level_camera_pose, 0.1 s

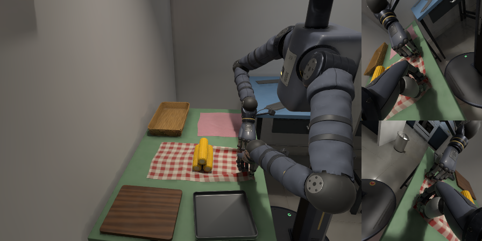R 287 690 935, 0 100 -2, -23 -2 -97, 1, tips 16 41 122, 21 56 124, 4 58 124, -12 55 122, -28 57 109. L 254 691 787, 0 100 2, -7 2 -100, 2, tips 16 -41 122, 21 -56 124, 4 -60 124, -13 -56 121, -27 -58 109. Camera 711, -2 48 88, 100 5 0
R572673484500600498477498403001t500500500i500500500m500500500r500500500l500500500 L564673447500600502493502400002t500500500i500500500m500500500r500500500l500500500

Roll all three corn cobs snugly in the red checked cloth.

R571668485500600498477498403000t500502499i500498500m500498500l500499500 L562667446500600502493502400000t500499500i500502500m500501500r500501500l500501500
